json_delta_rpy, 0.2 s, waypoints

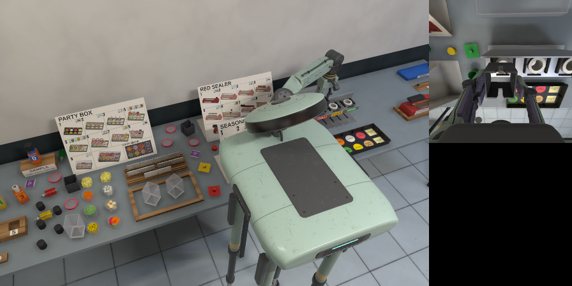R 601 -554 978, -2 1 -100, 0 -100 -1, 55. Base. Camera -508 464 2107, 65 -24 -72, -35 -94 0

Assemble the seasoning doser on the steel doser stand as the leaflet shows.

{"arm": {"position": {"x": 5.2, "y": -6.0, "z": -10.5}, "rotation": {"roll": -0.6, "pitch": -1.3, "yaw": 0.4}, "grip": 0.44}, "base": {"forward": -0.1, "left": 0.1, "turn_left": 0.0}}
